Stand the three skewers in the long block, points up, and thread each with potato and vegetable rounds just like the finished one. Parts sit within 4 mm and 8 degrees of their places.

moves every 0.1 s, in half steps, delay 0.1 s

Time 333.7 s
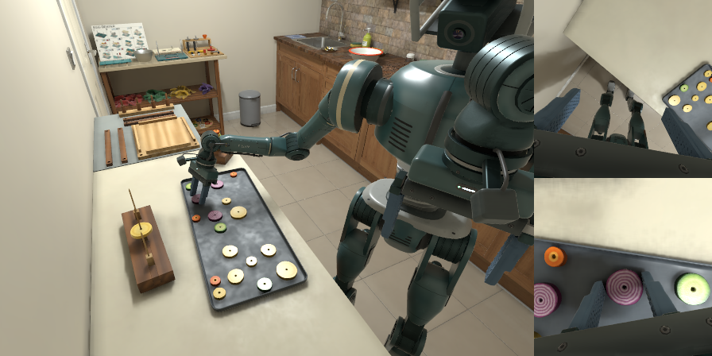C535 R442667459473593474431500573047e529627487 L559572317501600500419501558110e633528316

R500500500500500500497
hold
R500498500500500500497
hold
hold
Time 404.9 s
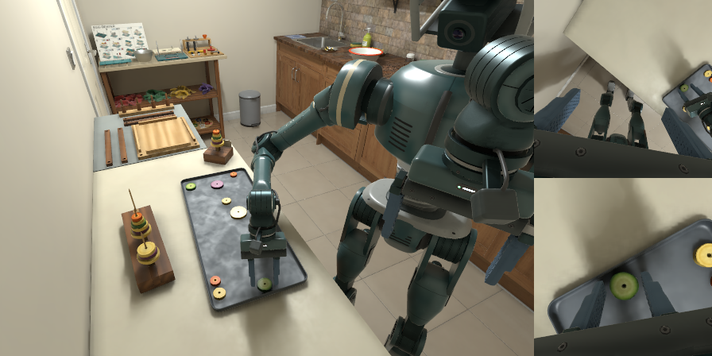C535 R505665372505593463401501490048e504619467 L559572317501600500419501558110e633528316

hold
R500500500500500500497
hold
R500498500500500500497
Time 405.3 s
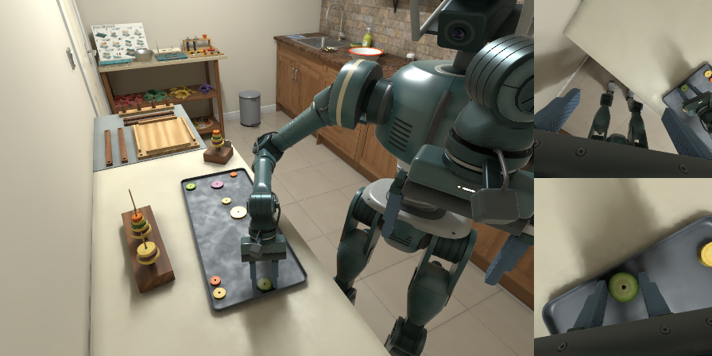C535 R505667372505593463401501490042e504619467 L559572317501600500419501558110e633528316

hold
R500500500500500500497
hold
hold
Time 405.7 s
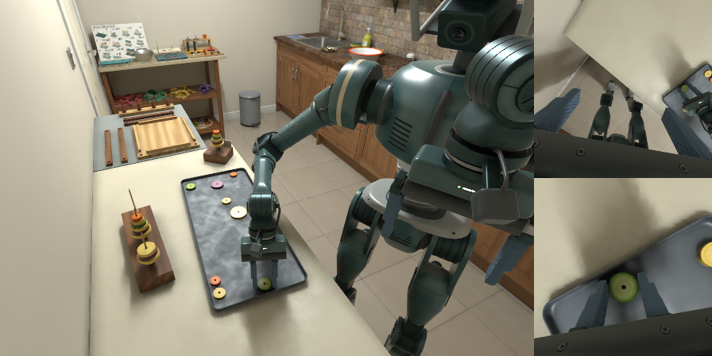C535 R505667372505593463401501490039e504619467 L559572317501600500419501558110e633528316

R500500500500500500497
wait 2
R500484500
R498466501
R487440506
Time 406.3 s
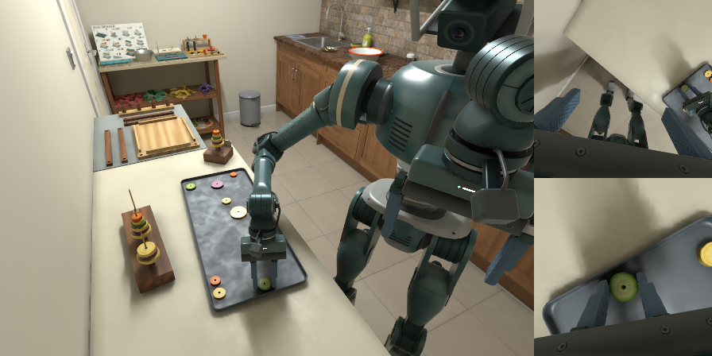C535 R505666372505593463401501490037e504619467 L559572317501600500419501558110e633528316

R471426514
R445432525e474462519
R422448535e477458529
R407458541e480454532
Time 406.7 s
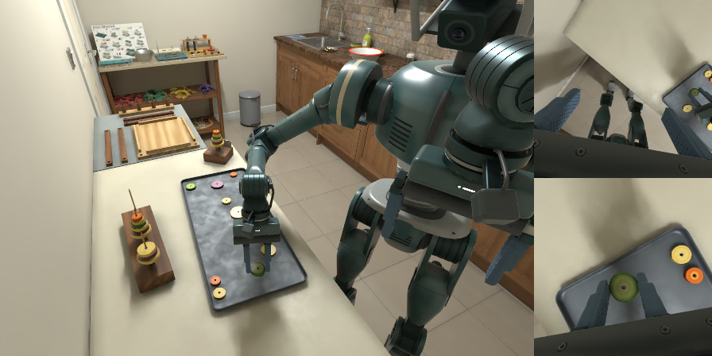C535 R499653374505593463401501490037e499613469 L559572317501600500419500558110e633528316

R405460540
R403462534
R404462528
R400460520
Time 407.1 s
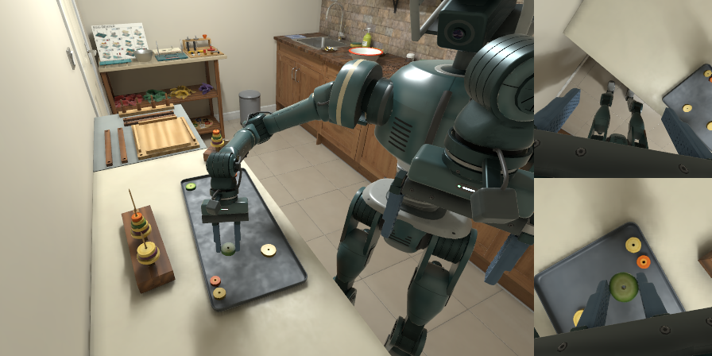C535 R479644383505593463401501490037e495603475 L559572317501600500419501558110e633528316

R398460513
R400462504
R400462497
R400462489
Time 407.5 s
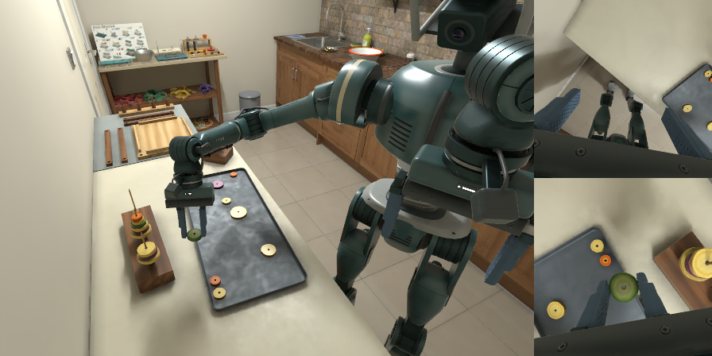C535 R457636385505593463401501490037e491599470 L559572317501600500419501558110e633528316

R401464485
R407466483
R419472484
R443488488
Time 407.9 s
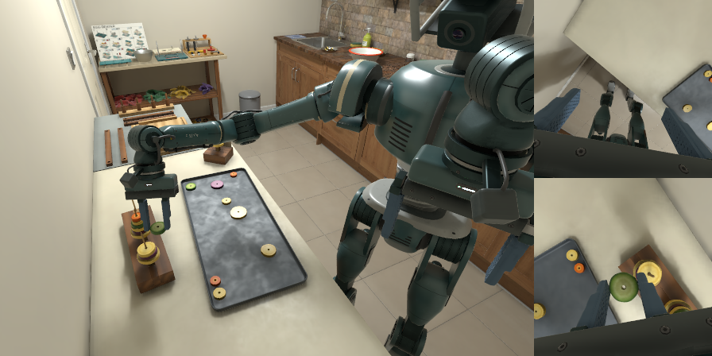C535 R436628383505593463401501490037e486594454 L559572317501600500419501558110e633528316

R469504494
hold
hold
R500502500
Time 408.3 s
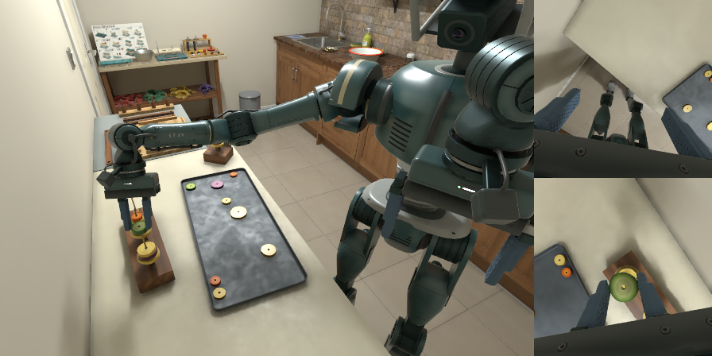C535 R428627381505593464401501490037e484590446 L559572317501600500419501558110e633528316

hold
hold
R499508498
R499516498
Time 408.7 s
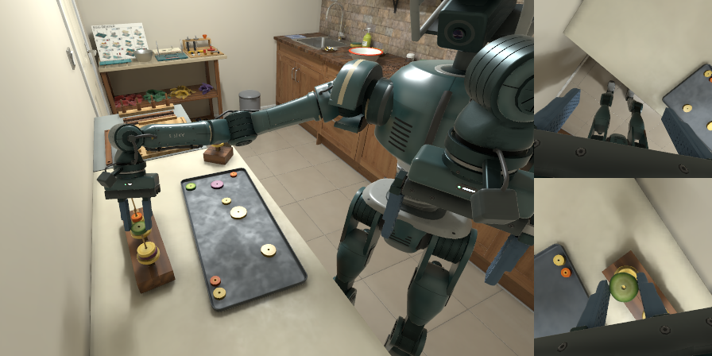C535 R428627381504593464401501490037e484591446 L559572317501600500419501558110e633528316

R499522498
R500522500
R500530500
R501540502
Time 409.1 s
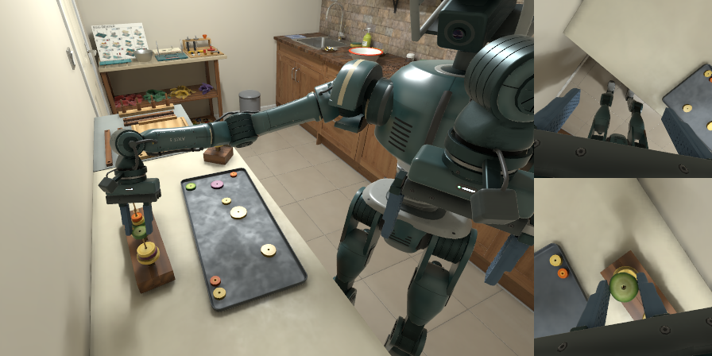C535 R428631381504593464401501490037e485592446 L559572317501600500419501558110e633528316

R501548502
R500550500
R500538500
R500522500500500500515
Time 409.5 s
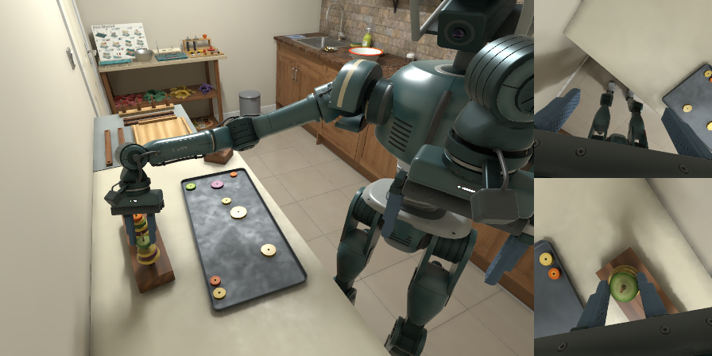C535 R428641381504593464401501490037e486595446 L559572317501600500419501558110e633528316

R500508500
R500504500
hold
R500500500
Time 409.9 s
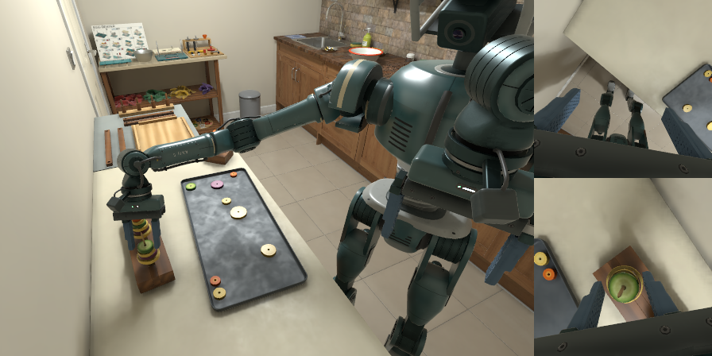C535 R428644381504593464401501490052e486596445 L559572317501600500419501558110e633528316

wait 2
R500482500
R500462500e498494499
R503436497500498500500
R510424491500492500500
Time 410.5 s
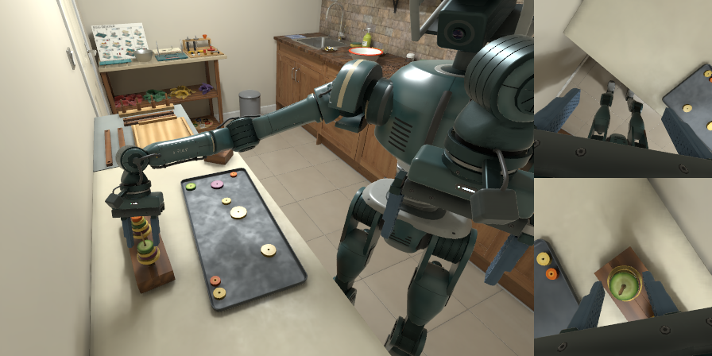C535 R428640381504593464401500490052e486595446 L559572317501600500419501558110e633528316

R524440481500482500500
R538476471502470499500
R547508465502464499500
R550524462500462500500
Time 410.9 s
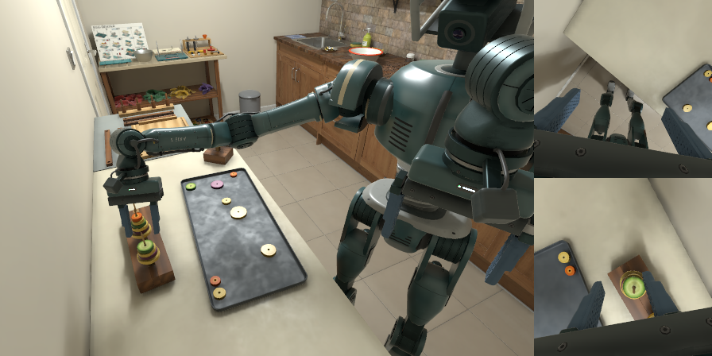C535 R433629377509593465403500477052e485592444 L559572317501600500419501558110e633528316

R551532466500462500500
R552532470498460499487
R555534473499460498500
R556534477500462500500
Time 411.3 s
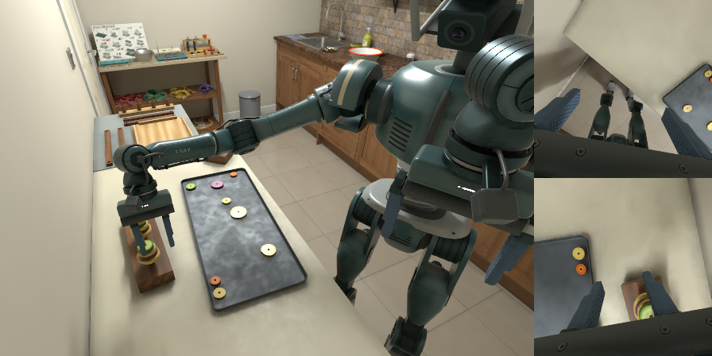C535 R444634370518593468413501451052e486595440 L559572317501600500419501558110e633528316

R557534481500462500500
R558532485500460500500
R559532489499460498500
R558532491499462498500
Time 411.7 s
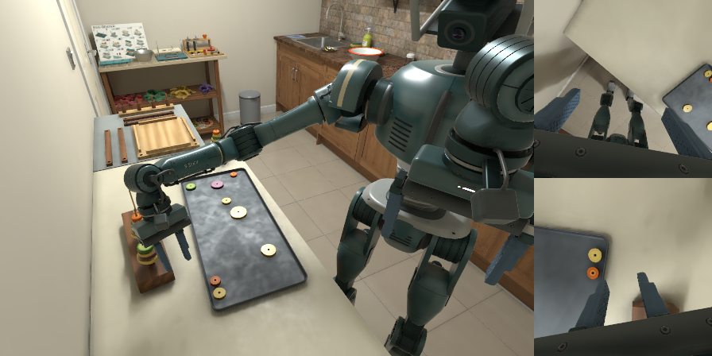C535 R456641366527593475430501428039e488598438 L559572317501600500419501558110e633528316

R561532496500462500500e514528498
R564532500500462500500
R563532502500462500500
R556534502499464498500
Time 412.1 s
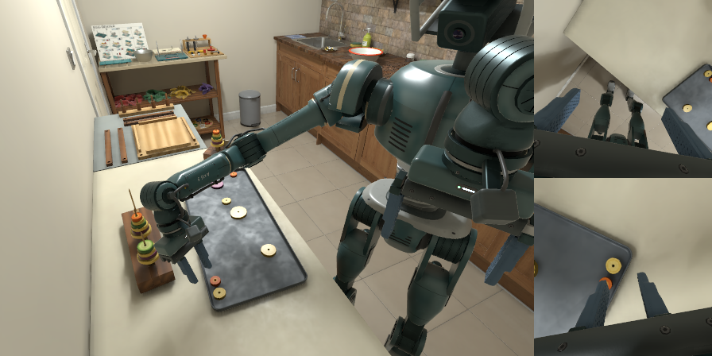C535 R469648365533593483453501412039e491604437 L559572317501600500419501558110e633528316

R540536502499474498500
R521534501500488500500
R506520500500496500500
R500506500
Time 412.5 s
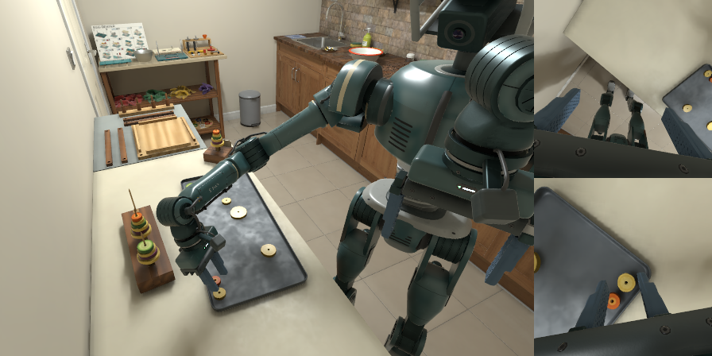C535 R478655365536593490471501404039e493607438 L559572317501600500419501558110e633528316

hold
hold
R500510500
R500524500
R500540500
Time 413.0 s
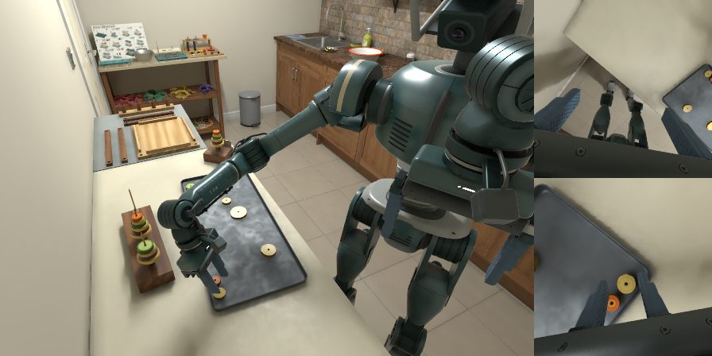C535 R478657365536593490471501404039e493607437 L559572317501600500419501558110e633528316

R500548500500500500497
R500542500
R500528500500500500497
R500514500
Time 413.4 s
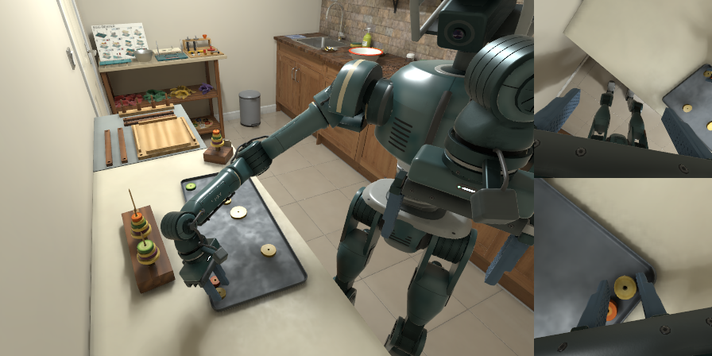C535 R478666365536593490471501404036e495610436 L559572317501600500419501558110e633528316

R500504500501500502497
hold
R500500500500500500497
hold
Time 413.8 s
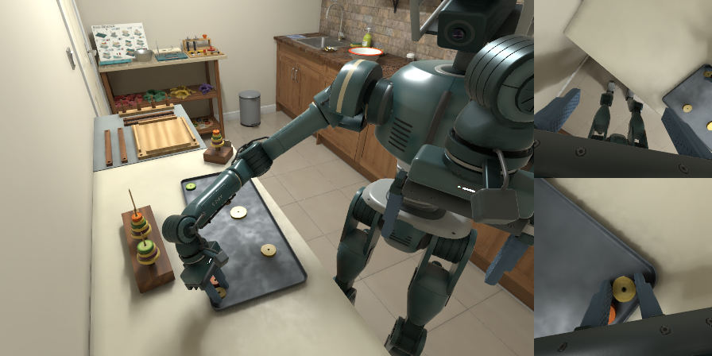C535 R478667365536593490471501404031e495610436 L559572317501600500419501558110e633528316

hold
hold
R500484500
R498464501
R489438505500506500500
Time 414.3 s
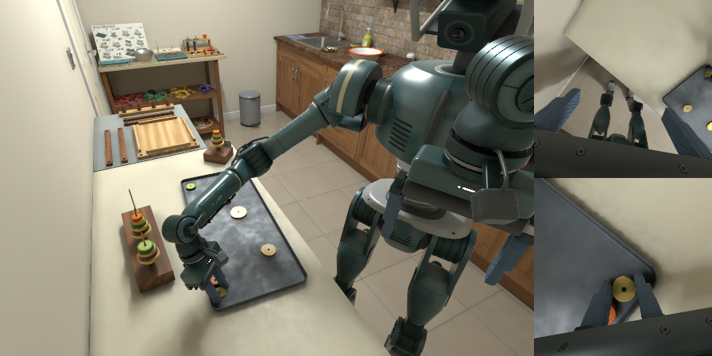C535 R478666365536593490471501404031e495610436 L559572317501600500419501558110e633528316

R478424512500514500500
R464430522500526500500
R451446527500534500500
R444460531500538500500e491490527
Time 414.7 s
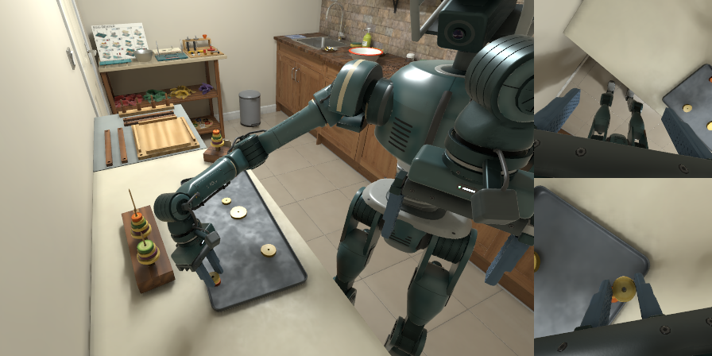C535 R473653368535593486462501408031e491605441 L559572317501600500419500558110e633528316

R443462527500538500500e492488525
R443464527500538500500
R440462524500538500500
R440464522500538500500
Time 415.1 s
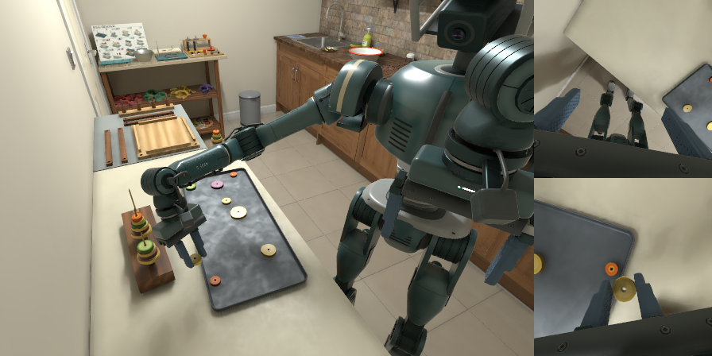C535 R462644374529593477438501422031e489602447 L559572317501600500419500558110e633528316

R439464518500536500500
R438464516500536500500
R437462512500538500500
R435462511501538502500
